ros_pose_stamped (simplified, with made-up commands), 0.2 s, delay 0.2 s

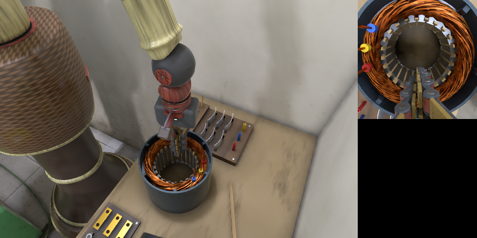R 425 -351 133, 1 0 -100, -85 53 0, 0. Camera 335 -710 684, 16 63 -76, 96 -29 -4
pose: {position: {x: 0.4249, y: -0.3506, z: 0.1332}, orientation: {x: -0.487, y: 0.874, z: -0.001, w: 0.004}}
gripper: {position: 0.0000}

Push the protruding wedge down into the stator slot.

pose: {position: {x: 0.4268, y: -0.3521, z: 0.1514}, orientation: {x: -0.486, y: 0.874, z: 0.000, w: 0.000}}
gripper: {position: 0.0002}
